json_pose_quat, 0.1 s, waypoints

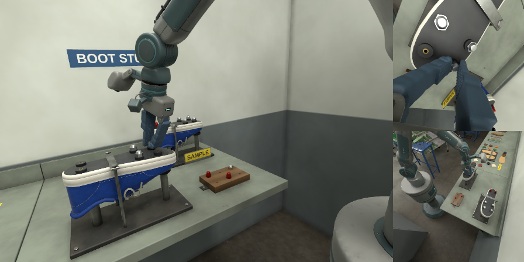R 599 168 190, 32 4 -95, 94 14 32, 15. Camera 88 420 353, 74 -63 -25, -66 -75 -7
{"arm": {"position": [0.599, 0.168, 0.190], "rotation": [0.109, 0.644, 0.747, 0.123], "gripper": 0.015}}

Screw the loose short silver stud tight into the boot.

{"arm": {"position": [0.598, 0.165, 0.190], "rotation": [0.138, 0.832, 0.531, 0.085], "gripper": 0.010}}
